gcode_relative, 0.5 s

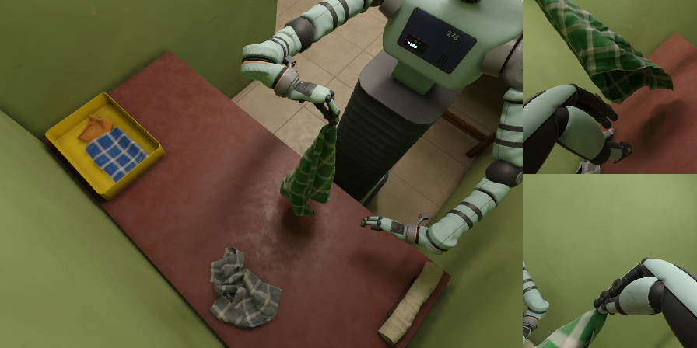R 533 -38 598, -10 63 -77, -12 76 64, 0, tips 12 37 105, 19 37 104, 5 45 108. L 497 206 182, 20 -46 -87, -36 79 -50, 30, tips 13 -18 104, 18 -61 105, 3 -60 105. Base. Camera 934 103 1178, -31 -26 -91, -67 74 1

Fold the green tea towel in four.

T2 G91 G1 X0.0 Y0.0 Z0.0 A0.0 B0.0 C0.0 S30.3
